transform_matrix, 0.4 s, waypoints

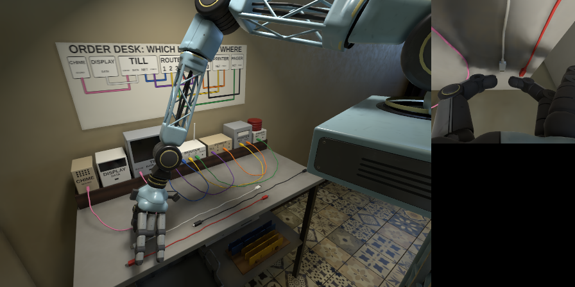R 590 404 846, 3 49 -87, -98 16 6, 20, tips 0 -23 158, 30 124 157, 0 20 160, -30 125 157. Base. Camera 67 530 1366, 68 -62 -40, -68 -73 -2
matrix: -0.172 -0.985 0.027 0.590 -0.857 0.163 0.489 0.404 -0.486 0.061 -0.872 0.846; gripper: 0.020; thumb: 0.000 -0.023 0.158; index: 0.030 0.124 0.157; middle: 0.000 0.020 0.160; ring: -0.030 0.125 0.157
base: 0.000 0.000 0.000

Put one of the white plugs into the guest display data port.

matrix: -0.171 -0.985 0.030 0.589 -0.857 0.164 0.489 0.403 -0.487 0.058 -0.872 0.807; gripper: 0.021; thumb: 0.000 -0.024 0.158; index: 0.030 0.125 0.157
